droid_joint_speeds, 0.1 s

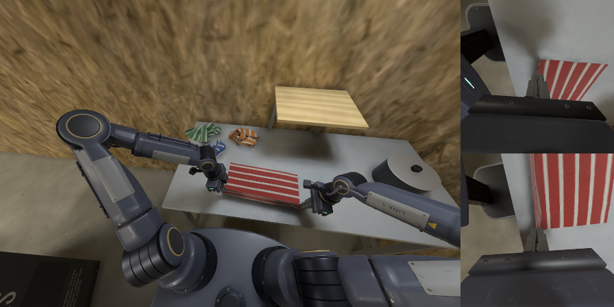R joints 79 34 69 130 125 -49 -58, 313 -269 84, 1 23 -97, 100 -8 0, 2. L joints 30 44 53 127 -63 47 -26, 342 87 84, -2 -22 -97, 100 -8 0, 2. Torso joints 523. Base. Head 8 52. Camera 46 10 730, 61 9 -79, 14 -99 0

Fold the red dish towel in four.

[-0.17, 0.04, 0.05, -0.29, 0.16, -0.24, -0.07, 1.00, -0.01, 0.01, 0.10, -0.29, 0.22, 0.21, -0.26, 1.00, 0.000, 0.000, 0.000, 0.00, 0.00, 0.00]
